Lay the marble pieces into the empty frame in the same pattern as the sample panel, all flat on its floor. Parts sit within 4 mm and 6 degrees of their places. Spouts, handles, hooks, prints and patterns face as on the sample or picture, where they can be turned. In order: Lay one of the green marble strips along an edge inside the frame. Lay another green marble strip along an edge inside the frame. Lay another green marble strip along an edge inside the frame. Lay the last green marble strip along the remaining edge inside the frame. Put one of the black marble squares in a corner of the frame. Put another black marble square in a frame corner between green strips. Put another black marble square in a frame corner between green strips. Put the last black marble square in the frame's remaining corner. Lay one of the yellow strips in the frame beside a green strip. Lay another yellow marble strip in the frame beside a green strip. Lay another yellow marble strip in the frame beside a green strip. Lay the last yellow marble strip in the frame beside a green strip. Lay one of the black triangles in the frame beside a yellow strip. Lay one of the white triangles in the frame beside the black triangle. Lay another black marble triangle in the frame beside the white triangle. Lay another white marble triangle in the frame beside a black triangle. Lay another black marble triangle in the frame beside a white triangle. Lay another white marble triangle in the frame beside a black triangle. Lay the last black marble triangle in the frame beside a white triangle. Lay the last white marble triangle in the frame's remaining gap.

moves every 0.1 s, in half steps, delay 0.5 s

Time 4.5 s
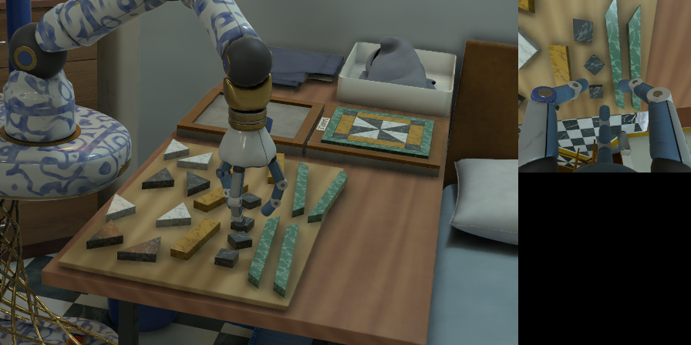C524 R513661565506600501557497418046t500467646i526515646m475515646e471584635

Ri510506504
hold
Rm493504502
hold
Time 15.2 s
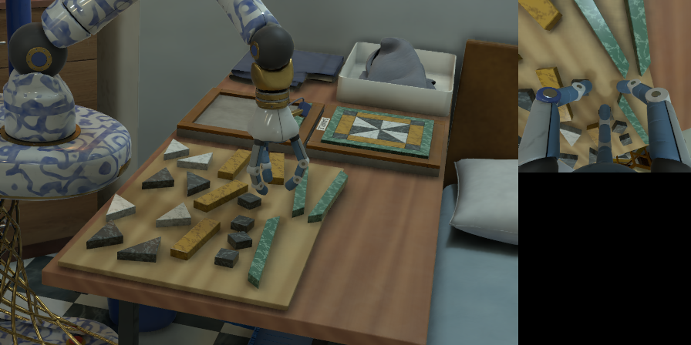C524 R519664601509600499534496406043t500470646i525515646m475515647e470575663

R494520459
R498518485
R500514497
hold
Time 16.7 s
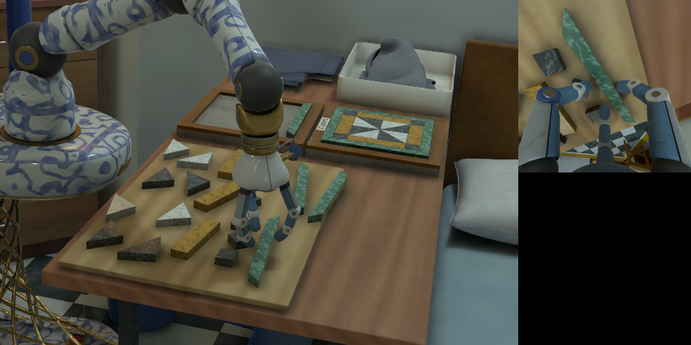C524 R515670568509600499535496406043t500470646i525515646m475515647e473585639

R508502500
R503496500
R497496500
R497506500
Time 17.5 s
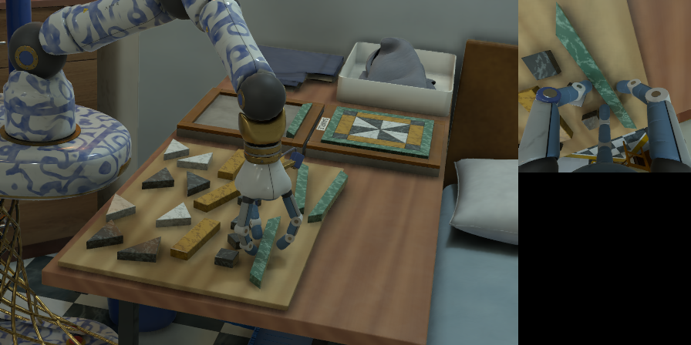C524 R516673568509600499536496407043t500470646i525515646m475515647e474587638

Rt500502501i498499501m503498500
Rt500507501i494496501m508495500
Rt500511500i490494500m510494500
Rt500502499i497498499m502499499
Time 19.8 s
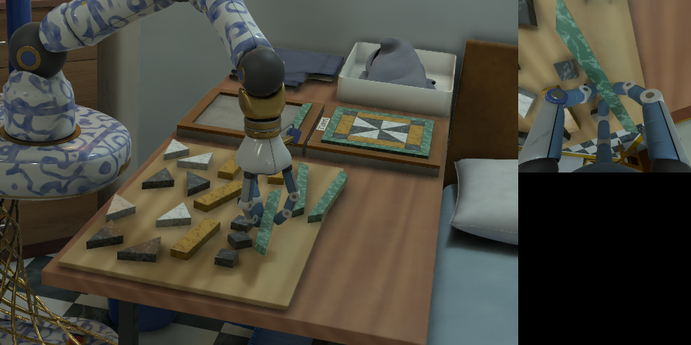C524 R516664580509600499545495411024t500481645i519511647m484507645e471577651

R501498630501468501500e460476566
R501498630501470501500e459478557
R501500630501470501500e459480552
R501500630501468499500e460484547
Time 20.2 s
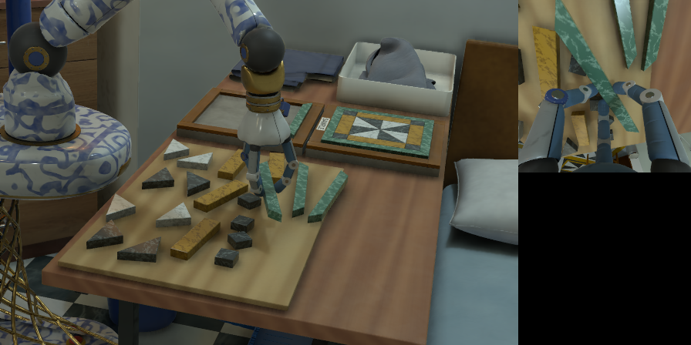C524 R516663608509600501564495423024t500481645i520511647m484507645e463568669

R502498629501470499500
R501498630501470501500
R501498630501468501500
R501498630503468500500t500503499i490495495m506501498e474502541
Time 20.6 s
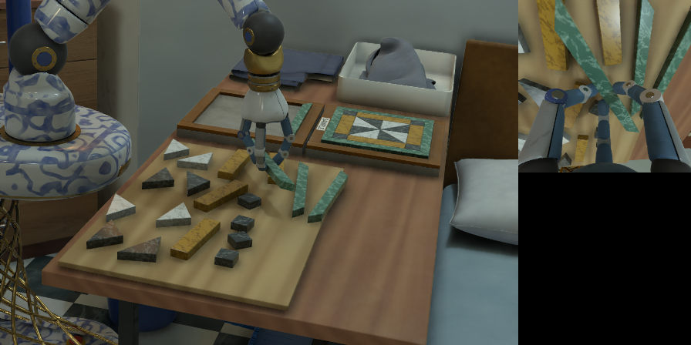C524 R516663634509600503579495438024t500481645i520511647m484507645e456564679

R501500630501470499500
R501500630500470500500
R502498629503468500500
R502498629503468500500
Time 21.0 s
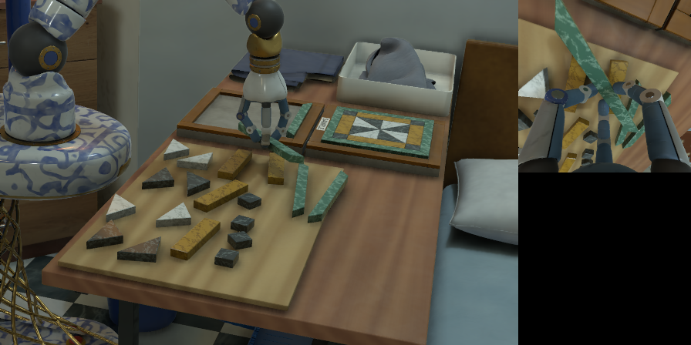C524 R517663666508600505592495461024t500481645i520511647m484507645e445561691

R501500630503470500500e492526541
R501498630501470499500e495532544
R501498627501470499500e502532540
R502498623503470500500e508536536
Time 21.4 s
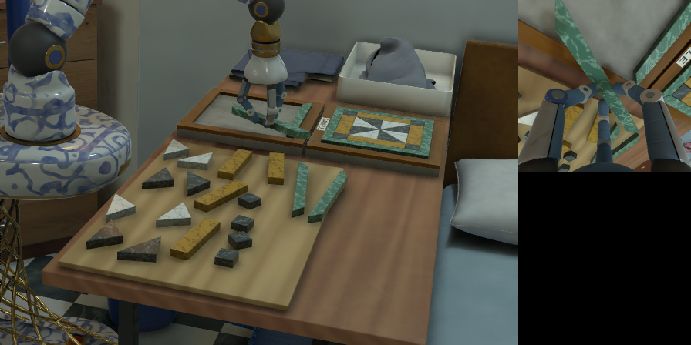C524 R517663696506600507599495484024t500481645i520511647m484507645e441563700

R502500617503472500500
R502504593503478500500
R501508565503484500500
R502512534501492499500
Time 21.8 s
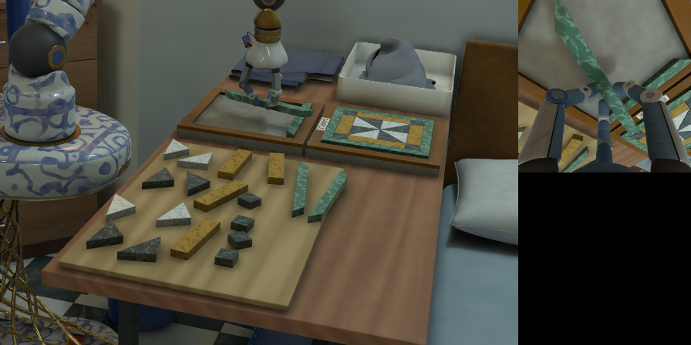C524 R517663721505600508600495505024t500481645i520511647m484507645e440568707

R502514513
R500512503
R501508499
hold
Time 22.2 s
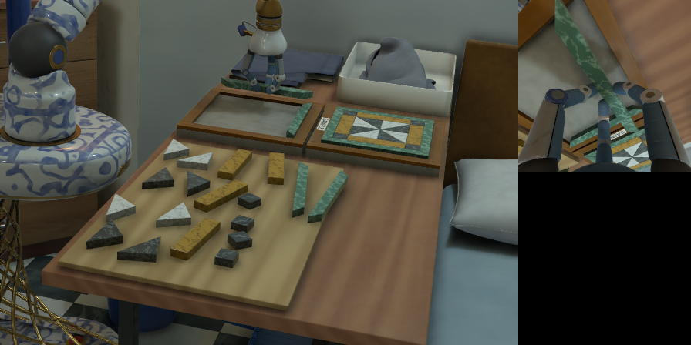C524 R517664748502600510596495526024t500481645i520511647m484507645e443577716

R499500499501498501500
hold
R500498500500500500500
hold
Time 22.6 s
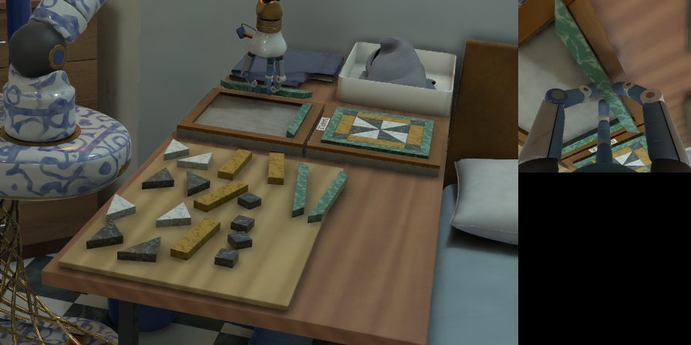C524 R517667751503599510596495528024t500481645i520511647m484507645e443579717

hold
R503504503497500500500
R505508507496500499500
R503510506t500502500i489495496m506502498
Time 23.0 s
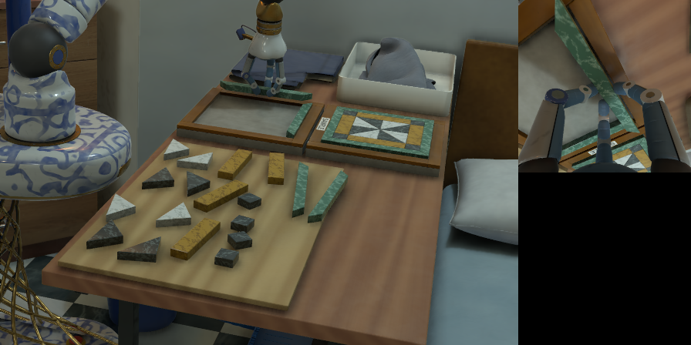C524 R517667751502599510596495529024t500481645i520511647m484507645e444579717

R500510500499500499500
R500510497
R498510496t500501499i492496496m505501498
R498508496i497499499m502500500
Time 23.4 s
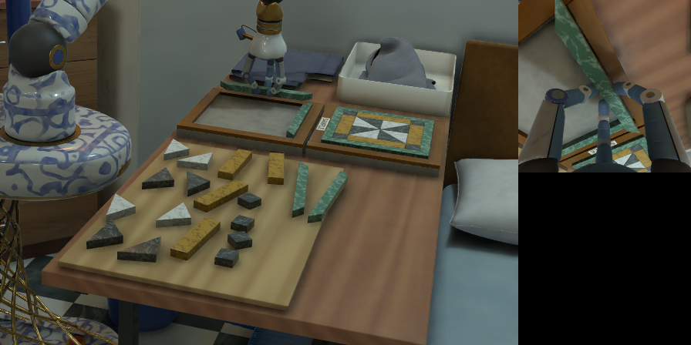C524 R518668751502600509596495529024t500481645i520511646m484507645e444581718

R499506499t500499500i501500500m499500500
R500504500t500498500
R500502500i501501500m498501500
Rt500497500i502501500m498502500
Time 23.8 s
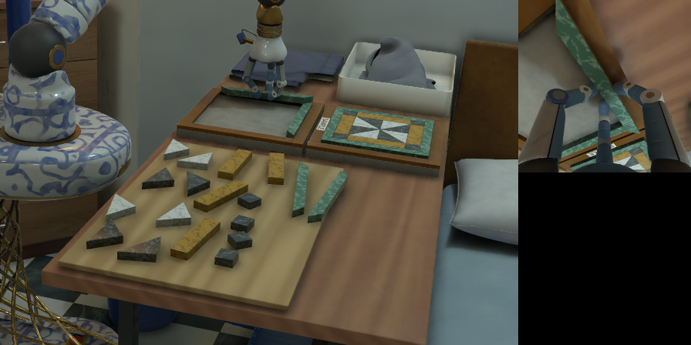C524 R518671751503600508596495529024t500481646i520511647m484508645e444582718

Rt500494500i505503500m494505500
Rt500492501i508505500m492506501
Ri509505500
Ri507504500
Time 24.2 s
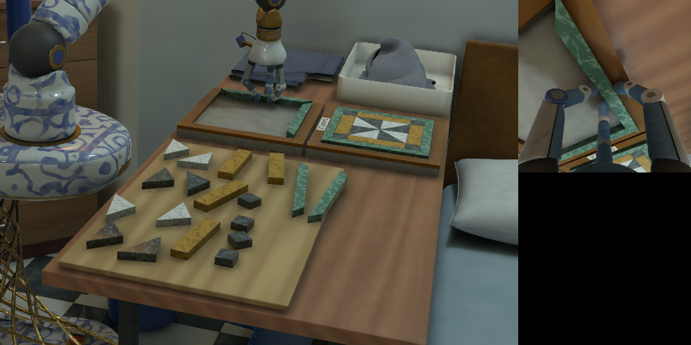C524 R518672751503600508596495529027t500479646i521512647m483508646e444582718

R500498500m498502500
R500490500t500499500i499500500
R501478496i497498500m499501500
R505468480499502501500i496498500
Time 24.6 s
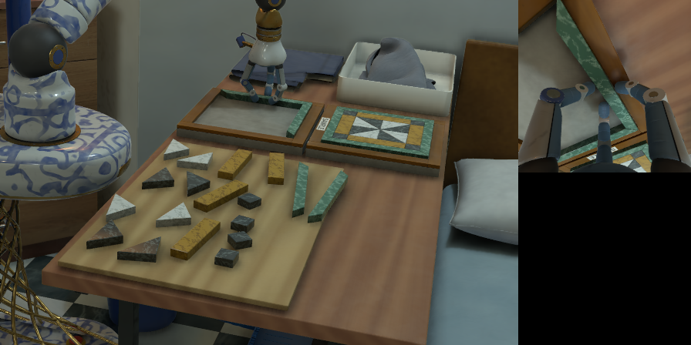C524 R518672751503600508596495529040t500472646i525515646m477512646e444582718

R509466463499506501500
R518474435499510501500e503480481
R522484410497512503500
R527494395497514503500
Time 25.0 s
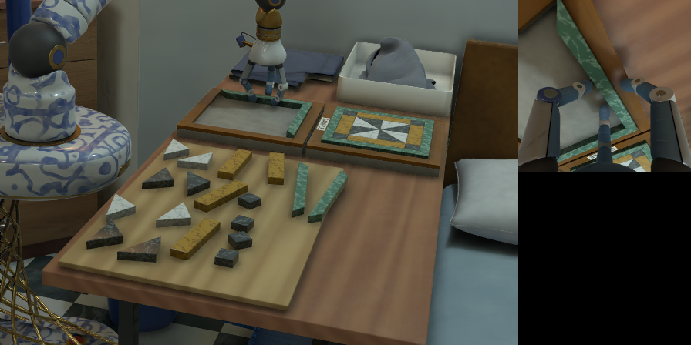C524 R518671751503600508596495529047t500470647i530517646m474515646e444581718

R530498387497516503500
R531498382497518503500
R529500381497518503500e531496466
R531500382497518503500e532502467
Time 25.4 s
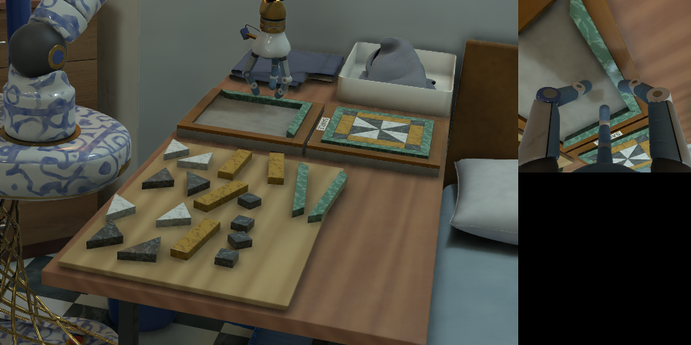C524 R520665743503600507597496525045t500470647i527516646m474515646e444578715

R531500385496518504500e536506463
R531500382497516506500e539510460
R529500384499516504500
R529500384497518503500
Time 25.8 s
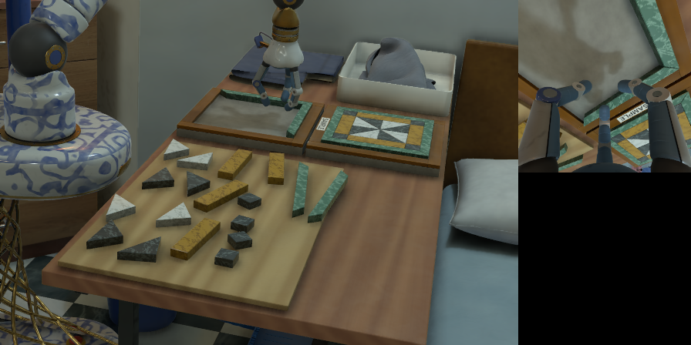C524 R527664715501600505599498511045t500470647i526515646m474515646e451574705

R531498385497518503500
R532500384497516503500
R531500382497516503500
R531500382499518501500e544536440
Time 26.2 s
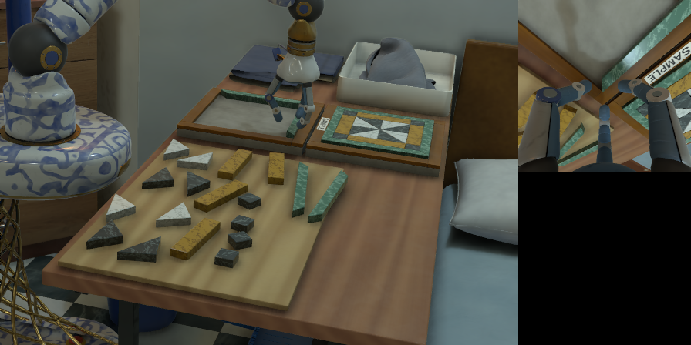C524 R534664689498600504600502499045t500470647i526515646m474515646e460575696

R531500382499518501500e543542434
R531506385499516504500e543548423
R530510389499516504500e538554416
R524516408499514501500e530552428
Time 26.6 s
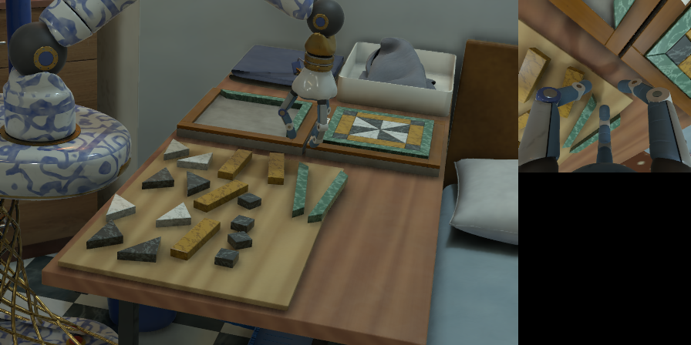C524 R541664663496600503599505486045t500470647i526515646m474515646e469580683

R518520430500510500500
R511518458500506500500
R505514480
R503506494
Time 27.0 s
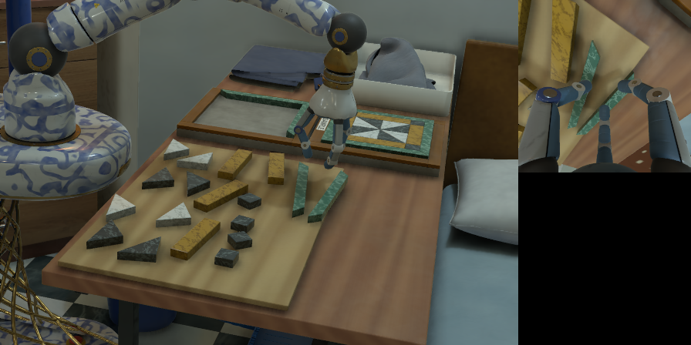C524 R547665638493600503596508473045t500470647i526515646m474515646e479591666

hold
hold
hold
hold
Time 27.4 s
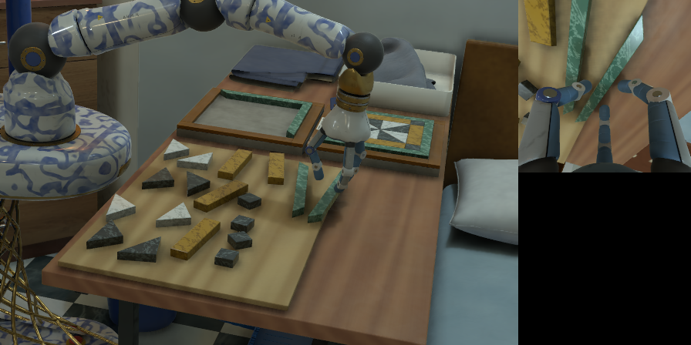C524 R550669624491600503594509466045t500470647i526515646m474515646e482599657

R497508500
R496516499
R497524500
R500530500t500503500i498499500m502499500
R500520500t500508500i493496500m507496500
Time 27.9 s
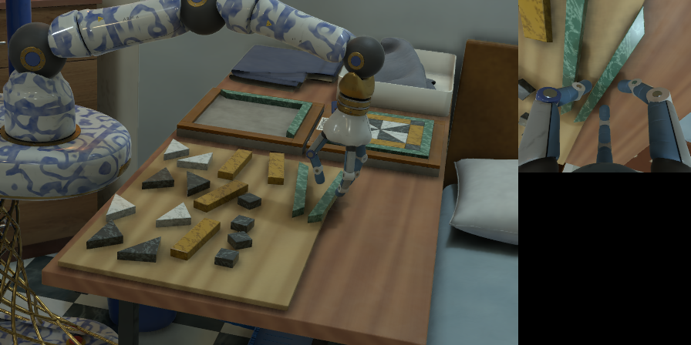C524 R550669624492600503594509466045t500470647i526515646m474515646e482599657

Rt500512500i490494500m510494500
Rt500510500i490494500m510494500
Rt500502499i497498499m503498499
Rt500504497i495496496m505496496
